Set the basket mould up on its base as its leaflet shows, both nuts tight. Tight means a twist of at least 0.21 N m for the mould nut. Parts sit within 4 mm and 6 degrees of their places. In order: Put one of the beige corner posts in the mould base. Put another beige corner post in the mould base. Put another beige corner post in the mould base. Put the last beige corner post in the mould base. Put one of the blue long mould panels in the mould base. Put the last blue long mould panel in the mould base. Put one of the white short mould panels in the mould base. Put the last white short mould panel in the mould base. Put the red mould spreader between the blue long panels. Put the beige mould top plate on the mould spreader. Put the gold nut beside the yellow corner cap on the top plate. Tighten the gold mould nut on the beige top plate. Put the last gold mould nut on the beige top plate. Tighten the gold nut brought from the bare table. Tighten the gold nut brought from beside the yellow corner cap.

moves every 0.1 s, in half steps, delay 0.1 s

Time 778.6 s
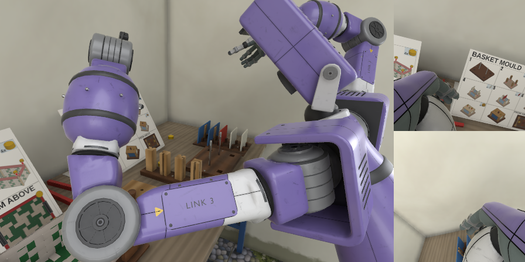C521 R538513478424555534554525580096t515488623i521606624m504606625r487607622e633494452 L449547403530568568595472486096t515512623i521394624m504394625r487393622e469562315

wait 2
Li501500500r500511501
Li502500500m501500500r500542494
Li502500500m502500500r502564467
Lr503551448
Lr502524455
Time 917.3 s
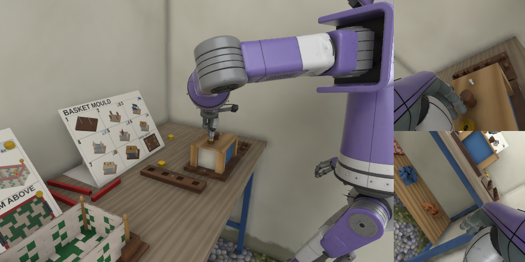C521 R650635467494593536405485526096t515488623i521606624m504606625r487607622e720540417 L518588465500600509502509400034t515477624i524428626m506429626r490460566e511514368

L498498502502442500500
L500500502502432500500
L502500502500414500500
L501498504502396500500e493544568
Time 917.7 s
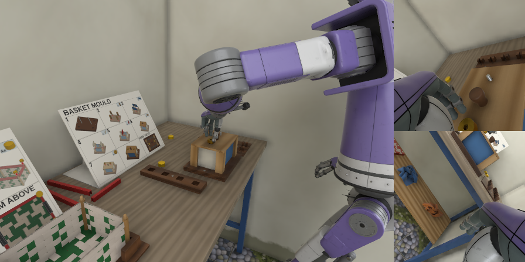C521 R650635467494593536405485526096t515488623i521606624m504606625r487607622e720540417 L518589465496600508548509413034t515477624i524428626m506429626r490460566e511520370

L501498504502388502500
L499502504500390502500
L500512502498388502500e512562622
L502520502498398502500e520556610
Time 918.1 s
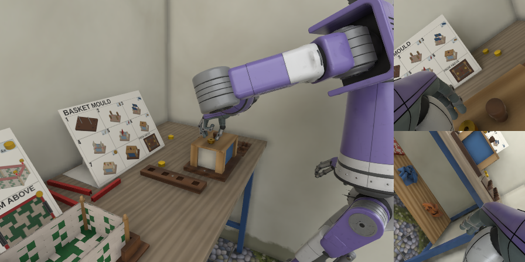C521 R650635467495593536405485526096t515488623i521606624m504606625r487607622e720540417 L517589466491599504596510473034t515477624i524428626m506429626r490460566e511531391

L502522500498424502500e523544582
L502516500498454500500
L500510498498480500500
L500504500498494500500
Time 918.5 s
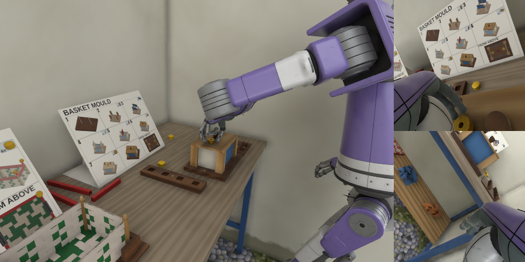C521 R650635467494593536405485526096t515488623i521606624m504606625r487607622e720540417 L518592466490599499599510511034t515477624i524428626m506429626r490460566e515537402

hold
hold
Lt500495500i500507499m501506499
hold
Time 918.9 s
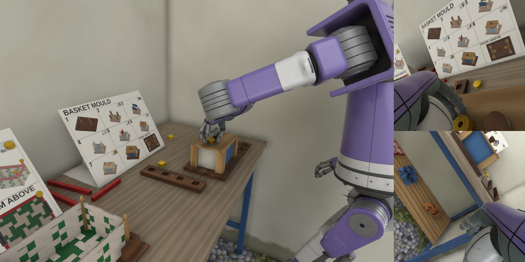C521 R650635467494593536405485526096t515488623i521606624m504606625r487607622e720540417 L518592466490599499599510511032t515476624i524430626m506430626r490460566e515538402

Li500506500m500506500
Lt500501500i500504500m500505500
Lt500499500i499500500m499500500
Lt500492498i499503499m500502498
Lt501484496i499506498m500505497r500500497
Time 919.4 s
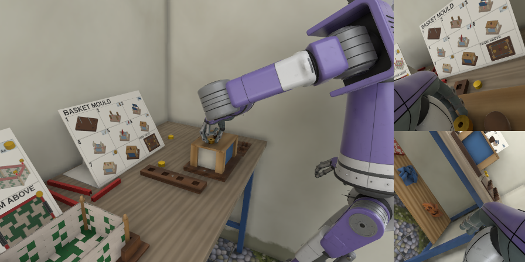C521 R650635467494593536405485526096t515488623i521606624m504606625r487607622e720540417 L517592466490599499599510511025t515475625i524435625m506435626r490460566e515537402

Lt502479494i499509497m500509496
L500500500500506500500r500500497
L498498500500516500500i499509497r500500497
L498498500500532500500
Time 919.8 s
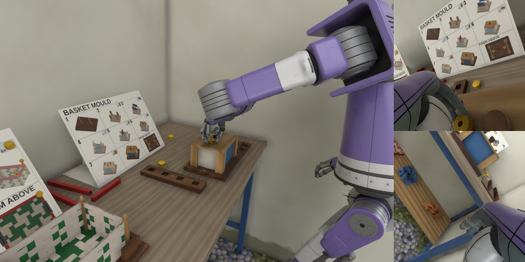C521 R650635467494593536405485526096t515488623i521606624m504606625r487607622e720540417 L518593466490600499599510506021t515472624i524435625m506436624r490460562e514537401

L498498498500550500500r500500497
L498498498502566500500r500499497
L498498498502578500500e482456423
L498498500500582500500
